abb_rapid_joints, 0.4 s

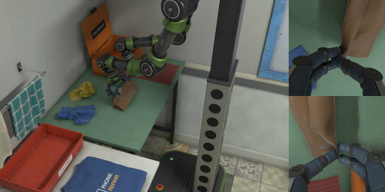R joints -12 11 69 7 -111 13, 473 -129 82, 15 0 -99, 99 0 15, 0, tips 0 -7 142, 12 10 145, -12 9 145. L joints -18 15 64 10 -109 19, 483 78 84, 15 0 -99, -99 0 -15, 0, tips 0 0 140, 12 -2 144, -12 -3 144. Torso joints 829. Base. Camera -278 1647 1401, 27 -75 -60, -94 -34 1
T_ROB_R: MoveAbsJ [-12.1,10.8,69.2,6.7,-110.8,12.5], vmax, fine, tool0;
T_ROB_R: g_MoveTo 0.0;
T_ROB_R: Set_thumb [0.0,-7.0,141.5];
T_ROB_R: Set_index [11.5,9.5,145.0];
T_ROB_R: Set_middle [-11.5,8.8,144.7];
T_ROB_L: MoveAbsJ [-18.1,14.7,64.3,9.8,-108.9,19.0], vmax, fine, tool0;
T_ROB_L: g_MoveTo 0.0;
T_ROB_L: Set_thumb [0.0,-0.4,140.0];
T_ROB_L: Set_index [11.5,-2.4,143.8];
T_ROB_L: Set_middle [-11.5,-2.7,143.9];
Set_torso [829.1];
Set_base [0.0,0.0,0.0];

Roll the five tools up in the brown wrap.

T_ROB_R: MoveAbsJ [-11.6,14.8,61.5,6.6,-108.9,11.7], vmax, fine, tool0;
T_ROB_R: g_MoveTo 0.5;
T_ROB_R: Set_thumb [0.0,9.3,133.0];
T_ROB_R: Set_index [11.5,-6.3,137.8];
T_ROB_R: Set_middle [-11.5,-5.9,138.2];
T_ROB_L: MoveAbsJ [-17.5,18.8,55.8,9.9,-106.3,17.7], vmax, fine, tool0;
T_ROB_L: Set_thumb [0.0,-13.7,132.1];
T_ROB_L: Set_index [11.5,10.7,136.8];
T_ROB_L: Set_middle [-11.5,10.3,136.8];
Set_base [0.1,0.0,0.0];
